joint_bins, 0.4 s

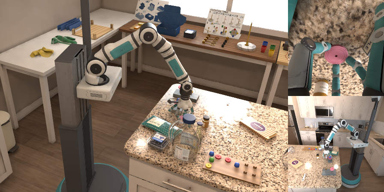R joints -11 49 98 0 31 -32, 606 105 29, 3 1 -100, 74 67 2, 47, tips 0 -31 146, 104 -34 136, 19 26 146, -19 25 146, -105 -34 136. Torso joints 844. Base. Camera 573 -1581 1204, -12 84 -52, 99 16 4

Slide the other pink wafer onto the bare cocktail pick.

127 86 156 126 113 131 72 128 128 128 127 128 129 128 128 128 128 128 128 127 127 127 128 128 128 128
